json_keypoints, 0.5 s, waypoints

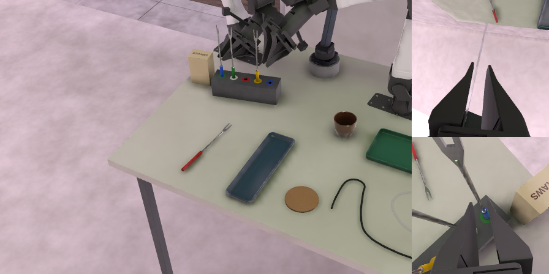R 257 -222 138, 76 -24 -60, -30 -95 0, 18. L 283 -36 196, 79 -35 -51, 38 92 -5, 18. Camera 1424 738 1188, -54 -50 -68, -61 79 -10
{"right": {"points": [166.0, -193.0, 210.5, 262.9, -203.8, 137.9, 251.3, -240.4, 138.0]}, "left": {"points": [188.2, 5.6, 257.3, 289.7, -18.7, 195.3, 275.5, -53.5, 197.1]}}

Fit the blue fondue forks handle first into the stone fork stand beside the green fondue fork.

{"right": {"points": [163.0, -188.3, 208.5, 259.9, -197.1, 135.0, 246.8, -238.5, 135.5]}, "left": {"points": [188.0, 5.1, 257.2, 289.8, -18.7, 195.4, 275.7, -53.6, 197.1]}}
